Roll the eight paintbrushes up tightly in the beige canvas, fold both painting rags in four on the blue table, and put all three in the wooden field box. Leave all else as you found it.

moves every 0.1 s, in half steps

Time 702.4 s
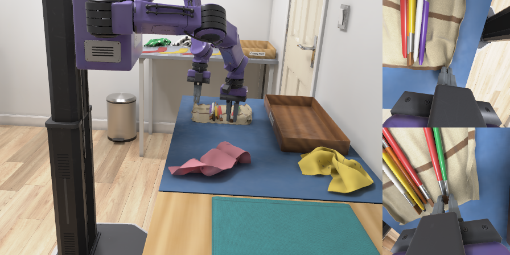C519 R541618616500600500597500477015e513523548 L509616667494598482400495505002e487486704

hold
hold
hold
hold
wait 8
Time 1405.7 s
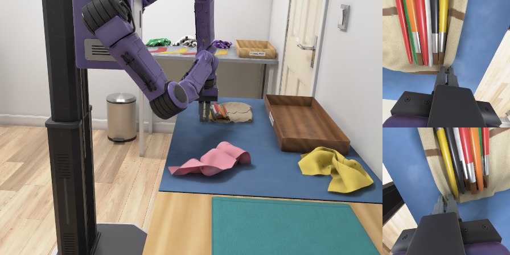C519 R516619615502600503600498494012e486577536 L517618668500600500400500507009e502483649

hold
hold
hold
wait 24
R500500500500500500497 L500502500500500500497
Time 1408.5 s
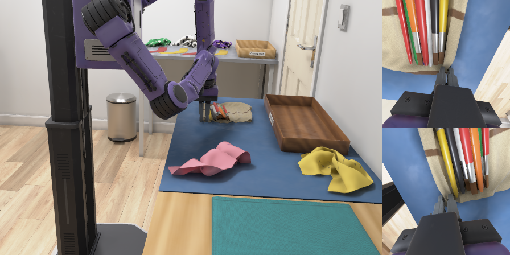C519 R516619615502600503600498494012e486577536 L517618668500600500400500507009e502483649

R503500500 L502504499
R503500500500500500497 L502504499501500502505
hold
R500502500500500500504
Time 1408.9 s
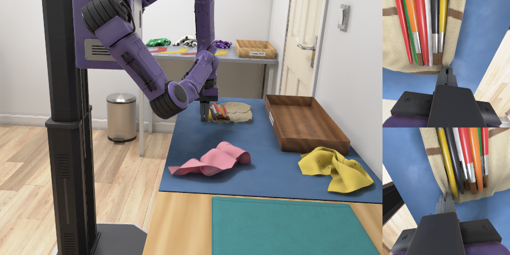C519 R516618615502600503600498494004e486577536 L517618668500600500400500507005e502483648

hold
hold
R501500502500500500497 L501502502498500501497
hold
